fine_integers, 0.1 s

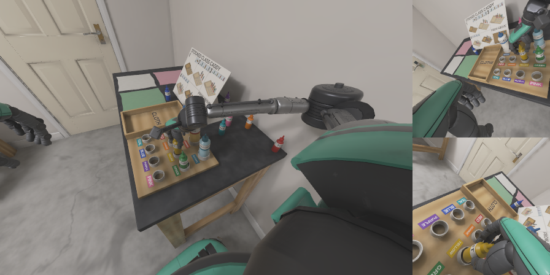R 460 -175 92, 0 -2 -100, 100 9 0, 24, tips 15 26 124, 21 66 126, 4 65 125, -12 59 122, -28 61 109. L 462 139 246, 1 0 -100, -71 70 -1, 42, tips 15 -18 125, 22 -75 126, 4 -75 125, -12 -75 122, -28 -78 109. Base. Head -35 40. Camera 120 -48 486, 55 -43 -71, -56 -82 7
46018,-17460,9190,21120,23072,-127,2394,1491,2642,12440,2085,6557,12574,393,6515,12508,-1244,5854,12202,-2785,6054,10905,46180,13947,24580,-12070,28952,-56,4194,1544,-1848,12465,2165,-7550,12588,433,-7535,12531,-1238,-7546,12174,-2788,-7764,10932,0,0,0,-6022,6990

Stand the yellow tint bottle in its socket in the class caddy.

46037,-17459,8355,21131,23068,-121,894,1591,3442,12240,2038,5869,12360,399,6221,12410,-1245,5849,12204,-2780,6050,10906,46181,13946,24581,-12069,28952,-56,4191,1540,-1859,12466,2162,-7555,12585,436,-7541,12527,-1234,-7514,12167,-2783,-7782,10931,10,-15,5,-6024,6990
